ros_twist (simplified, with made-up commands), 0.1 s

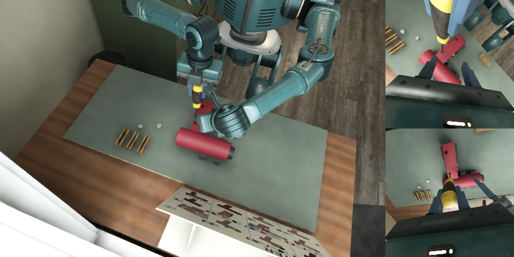R 490 -48 235, -1 0 -100, -8 100 0, 28. L 519 7 169, -49 -36 -79, -60 80 0, 60. Base. Camera 973 99 839, -51 -16 -85, -36 93 3

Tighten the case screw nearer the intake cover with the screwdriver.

right_twist: {linear: {x: -0.005, y: 0.000, z: -0.042}, angular: {x: 0.00, y: 0.00, z: 0.00}}
right_gripper: {position: 0.019}
left_twist: {linear: {x: 0.000, y: 0.000, z: 0.000}, angular: {x: 0.00, y: 0.00, z: 0.00}}
left_gripper: {position: 0.060}
cmd_vel: {linear: {x: 0.000, y: 0.000}, angular: {z: 0.00}}
